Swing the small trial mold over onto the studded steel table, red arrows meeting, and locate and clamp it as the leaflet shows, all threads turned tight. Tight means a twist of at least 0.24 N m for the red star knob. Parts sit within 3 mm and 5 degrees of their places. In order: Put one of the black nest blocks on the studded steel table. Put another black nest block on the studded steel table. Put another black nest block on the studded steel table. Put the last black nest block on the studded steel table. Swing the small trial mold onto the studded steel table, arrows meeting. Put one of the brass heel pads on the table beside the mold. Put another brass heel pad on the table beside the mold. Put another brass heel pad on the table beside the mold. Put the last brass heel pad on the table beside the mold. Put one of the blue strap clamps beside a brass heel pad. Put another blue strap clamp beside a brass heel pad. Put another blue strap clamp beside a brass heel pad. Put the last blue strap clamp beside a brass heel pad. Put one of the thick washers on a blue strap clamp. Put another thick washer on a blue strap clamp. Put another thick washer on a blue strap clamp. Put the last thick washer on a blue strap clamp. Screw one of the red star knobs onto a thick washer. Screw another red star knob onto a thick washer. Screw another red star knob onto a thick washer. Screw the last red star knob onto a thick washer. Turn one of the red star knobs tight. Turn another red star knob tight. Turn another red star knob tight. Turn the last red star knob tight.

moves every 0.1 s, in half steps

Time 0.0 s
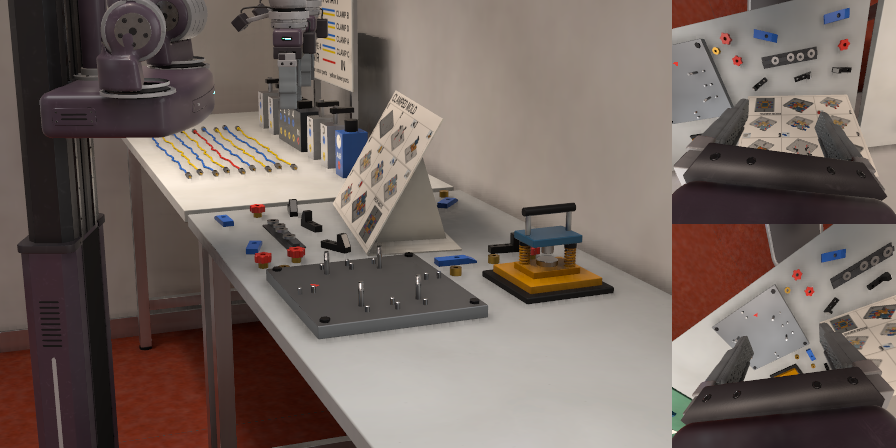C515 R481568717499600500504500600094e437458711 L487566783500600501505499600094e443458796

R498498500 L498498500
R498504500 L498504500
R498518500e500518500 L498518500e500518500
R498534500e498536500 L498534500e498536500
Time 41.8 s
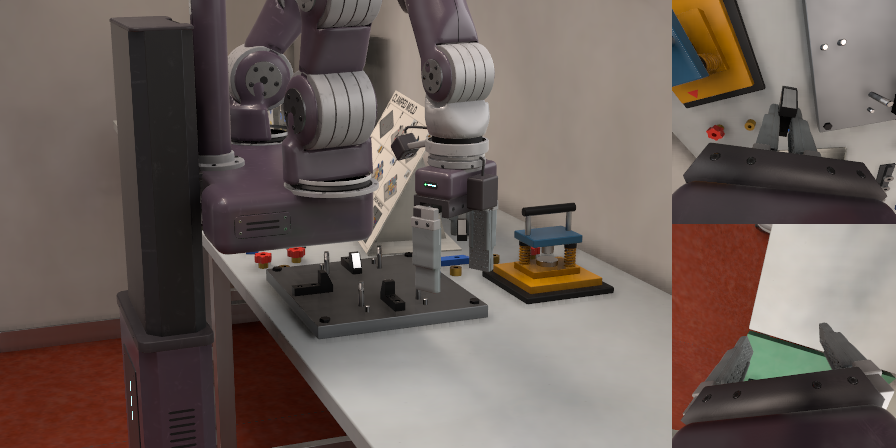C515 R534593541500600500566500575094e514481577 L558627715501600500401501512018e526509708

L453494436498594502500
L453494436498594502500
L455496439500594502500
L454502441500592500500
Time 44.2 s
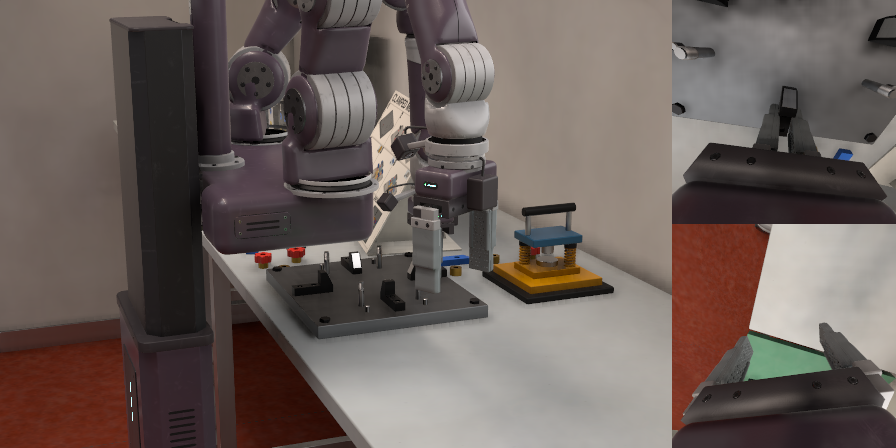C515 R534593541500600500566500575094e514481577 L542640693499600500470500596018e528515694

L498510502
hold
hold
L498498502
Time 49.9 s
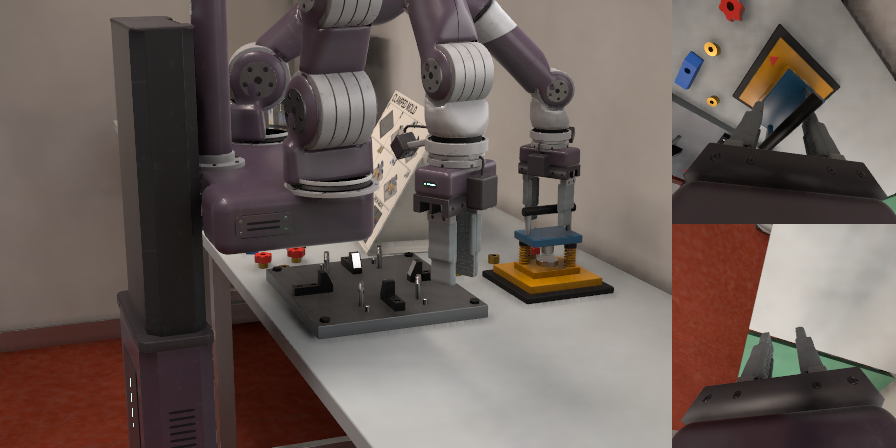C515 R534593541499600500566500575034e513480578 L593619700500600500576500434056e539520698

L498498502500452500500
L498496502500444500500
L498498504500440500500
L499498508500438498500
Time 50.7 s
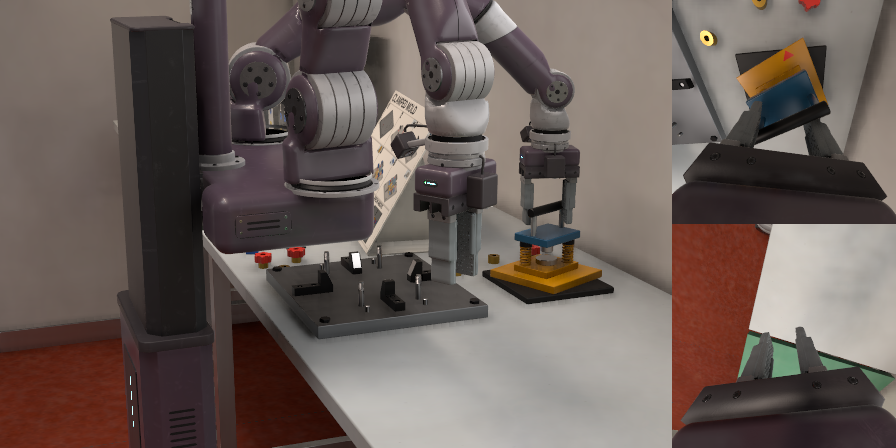C515 R534593542499600500566500575034e513480578 L594619701500600501599500511061e539520698

L498498500498432500500
L498498502500432500500
L498498502500432500500
L498498500500432500500
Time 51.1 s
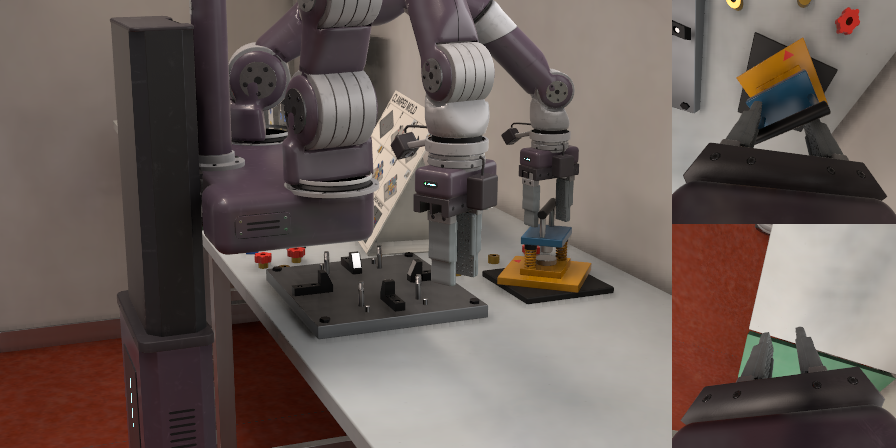C515 R534593541499600500566500575034e513480578 L594619700500600501584500553061e538519698

L498498500498434500500
L498498500498434500500
L496498502498438502500
L496498502498444502500
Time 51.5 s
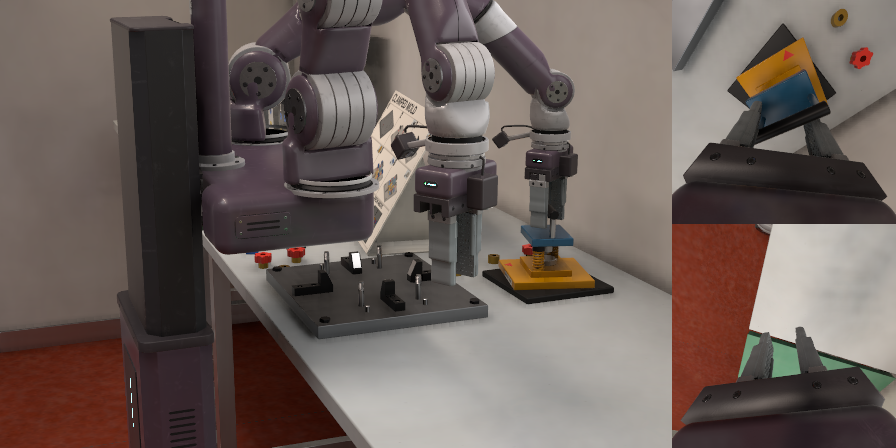C515 R534593541499600500566500575034e513480577 L594619700500600501555500584061e539520698

L496498502498452500500
L496498500498468500500
L496496504498506500500
L495496508498546500500
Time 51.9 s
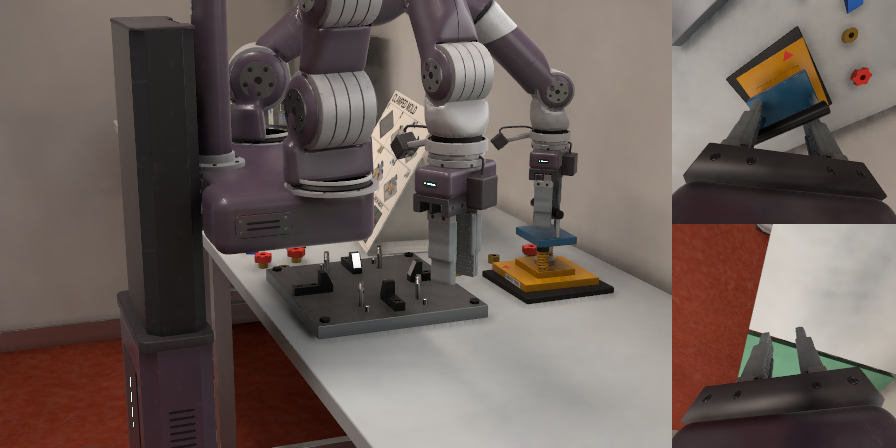C515 R534593541499600500566500575034e513480578 L593619701499600500543500590057e539520698

L492494515500576498500
L489492525500590498500
L488490533500588500500
L488488535502576500500
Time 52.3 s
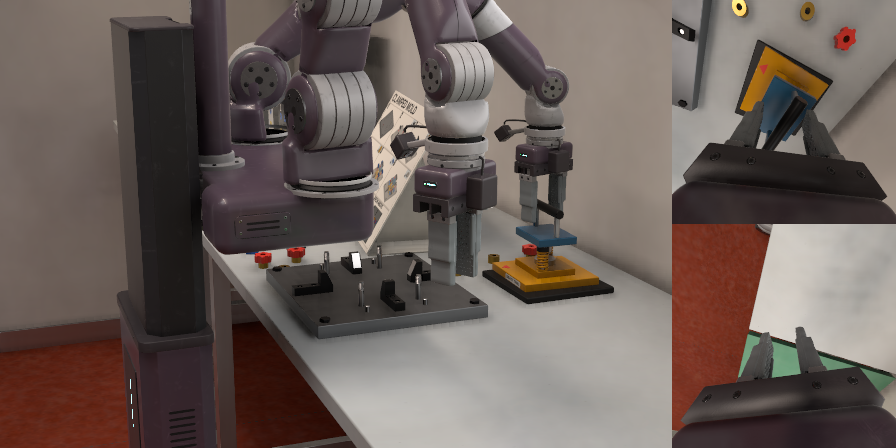C515 R534593541499600500566500575034e513480578 L592618704500600500583500556055e537518701

L491490525502544500500
L495496509500516500500
hold
hold
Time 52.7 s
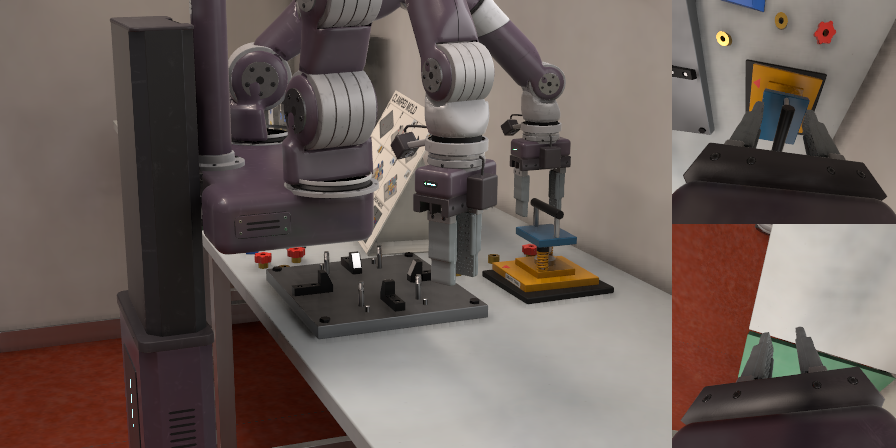C515 R534593541499600500566500575034e513480577 L591617708500600500595500530055e537517702

hold
hold
L496498502
hold
L496498502
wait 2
R498498502
R506502501498500498500
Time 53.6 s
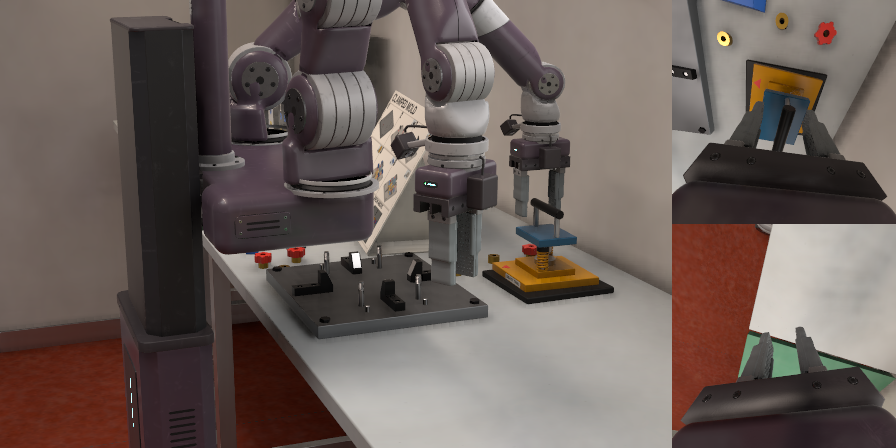C515 R534593541499600500566500575034e513480577 L591617708500600500595500530055e537517702

R522508502494498497500
R542514507491496495500
R561520511489496493500 L498498502
R580526521487496488500
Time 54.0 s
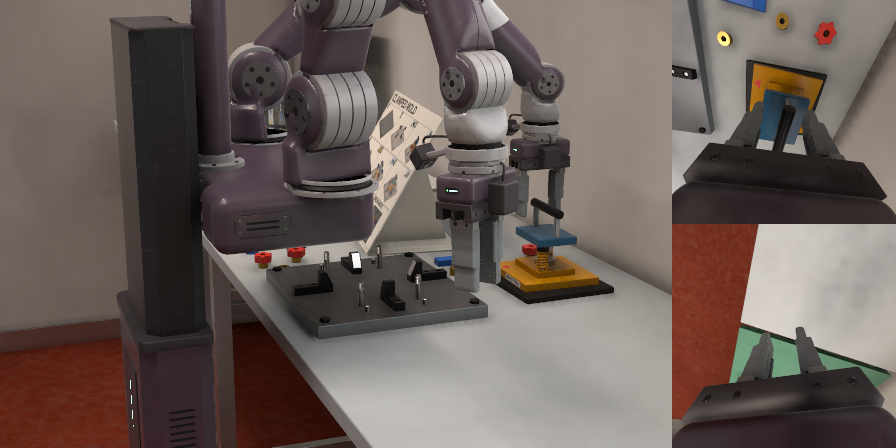C515 R543596542502600494565503576034e518482577 L591616708500600500595500530055e537517702

R599530533488494485500
R615532551488492479500
R626534575489490473500
R631534603494488467500e574524537
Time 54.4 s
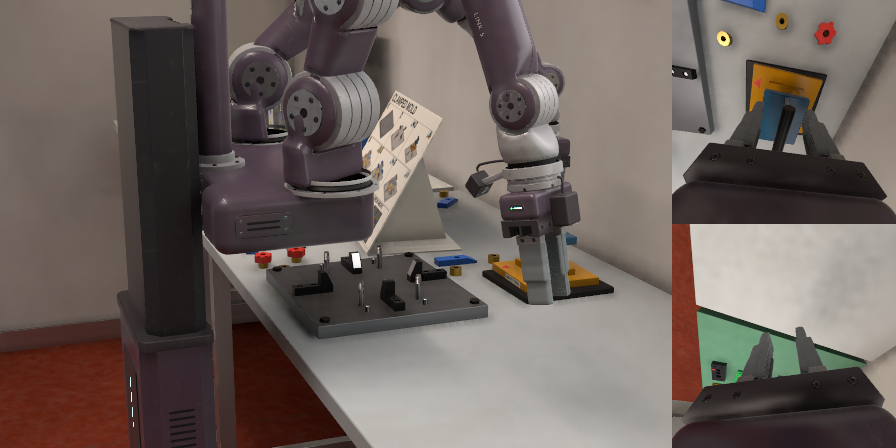C515 R567604552516598486561502579034e531487580 L591616708500600500595500530055e537517702

R628534633500488464500e579528549
R624536665510494461500e581536565
R613534694525506460500
R595528708537510460500
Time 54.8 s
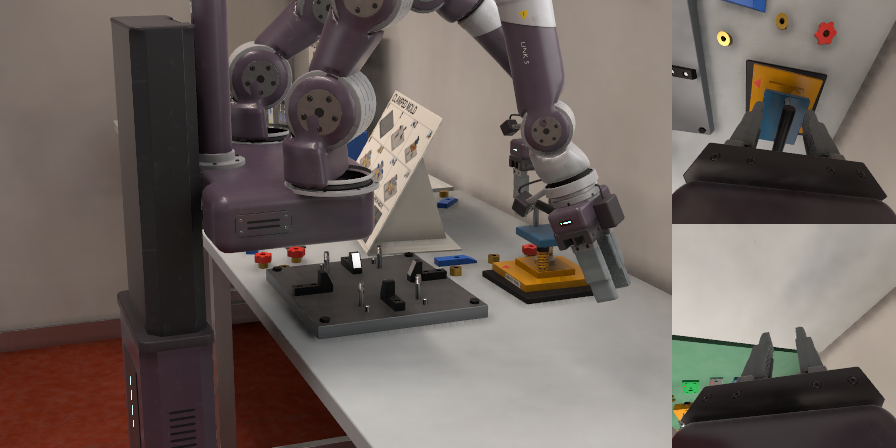C515 R593612584540591492558482580034e547494593 L591617708500600500595500530055e537517702

R578518716545510459500
R555508726553508460500e528550608 Le502500500
R531496729558502464500e508550610 Le502498500
R505488724562498471500e496546606 Le502498500
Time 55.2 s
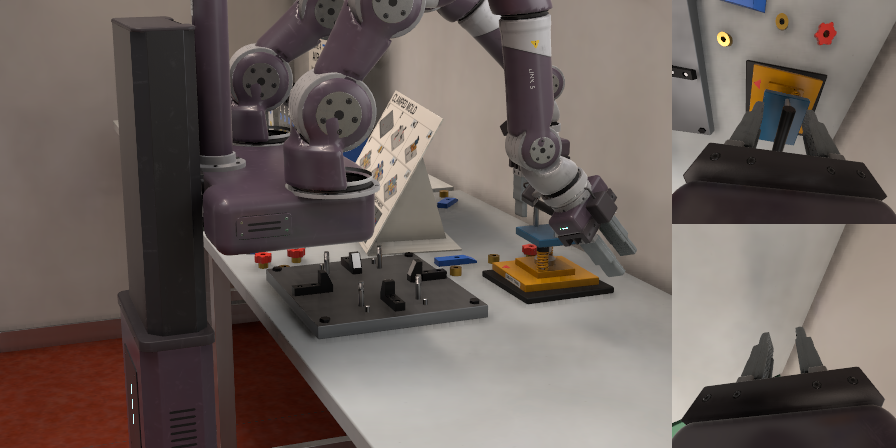C515 R606615631563576517553442562034e553504617 L591617708500600500595500530055e537516702

R479482709563496481500e487542597 Le504498500
R459482689562492487500
R445482665557490492500
R438482638551488498500
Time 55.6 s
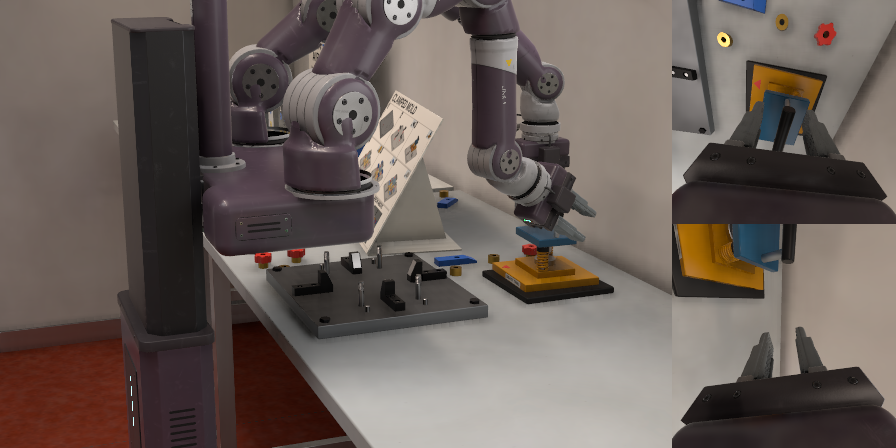C515 R599612671569556547545417533034e549512637 L591616709500600500595500530055e537516702

R437484612544488501500
R444486584536490504500e472524535 Le502500500
R457490558526492503500
R474492531514494502500
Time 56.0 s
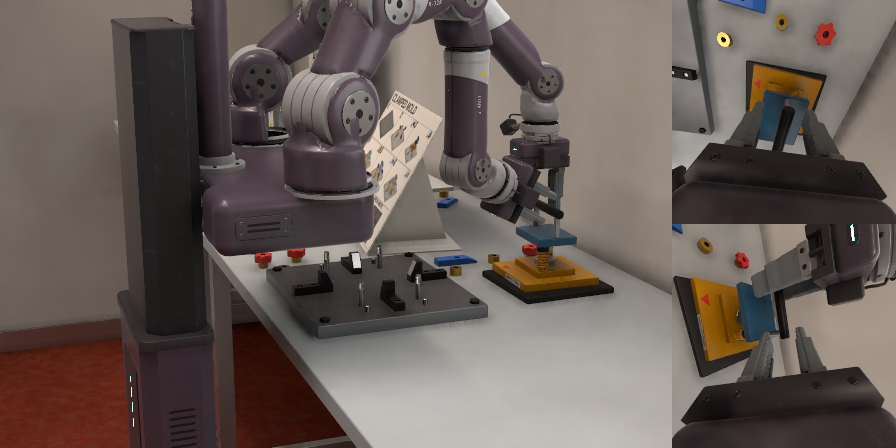C515 R587609690564543563545412514034e543516646 L591616709500600500595500530055e537515702

R489494511
hold
R498498500502500500500
hold
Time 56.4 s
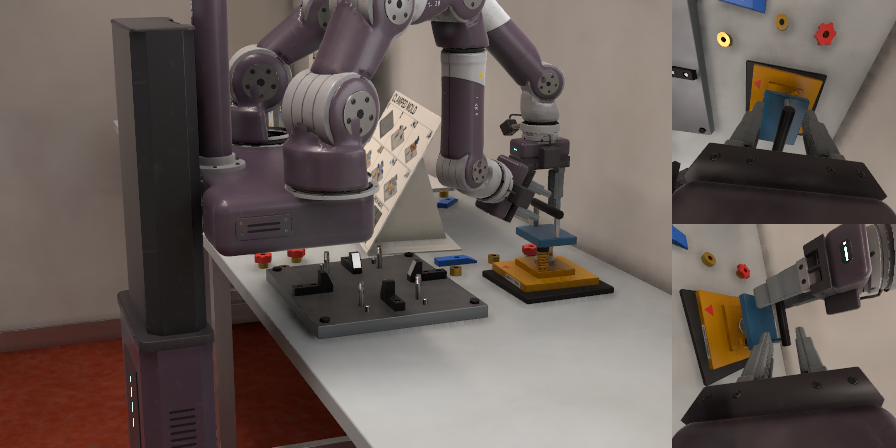C515 R586609691563542565545412512034e542517646 L591617709500600500595500530055e537515702

R500500502 L498498500500500500481
R509508511500498500500 L496498504500506498500
R519514524 L493498505500510498500
R525520531500498500500
